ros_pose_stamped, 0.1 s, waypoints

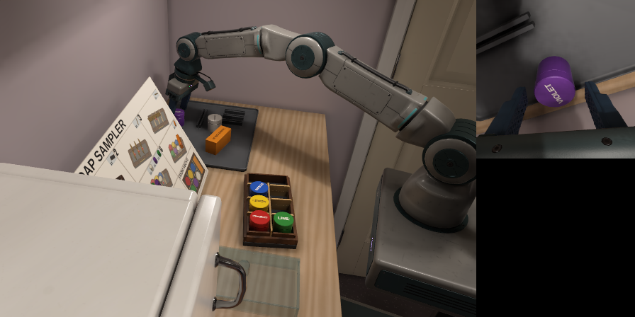R 806 -168 907, 24 -3 -97, 11 99 0, 63. Camera 286 813 1521, 24 -78 -58, -94 -34 7
pose: {position: {x: 0.8064, y: -0.1683, z: 0.9074}, orientation: {x: 0.053, y: 0.991, z: -0.007, w: 0.122}}
gripper: {position: 0.0628}

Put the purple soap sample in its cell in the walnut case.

pose: {position: {x: 0.8065, y: -0.1681, z: 0.9035}, orientation: {x: 0.056, y: 0.991, z: -0.009, w: 0.119}}
gripper: {position: 0.0619}
